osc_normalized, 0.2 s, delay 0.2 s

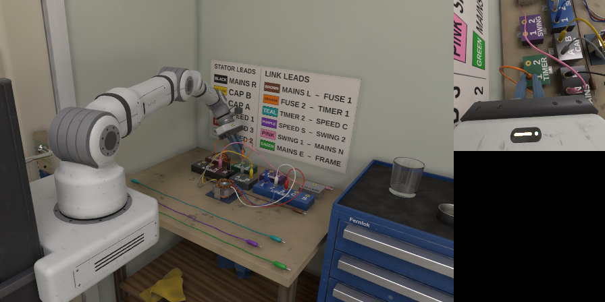R 782 62 74, -2 -57 -82, -100 4 -1, 12. Base. Camera -376 -642 602, 78 52 -36, 56 -82 3

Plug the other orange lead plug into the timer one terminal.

[-0.001, -0.021, -0.025, 0.000, 0.000, 0.000, 1.00, 0.000, 0.000, 0.000]
